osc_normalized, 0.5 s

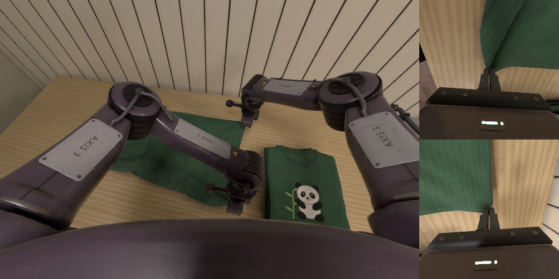R 643 -173 52, 22 -5 -97, 95 -22 23, 2. L 272 -88 53, 0 0 -100, 97 -23 0, 2. Base. Head 0 58. Camera 126 -2 735, 53 0 -85, 0 -100 0

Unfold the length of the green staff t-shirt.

[0.049, -0.057, -0.091, -0.011, -0.039, 0.017, 0.98, 0.042, -0.082, -0.089, -0.011, 0.004, 0.020, 1.00, 0.000, 0.000, 0.000, 0.000, 0.000]
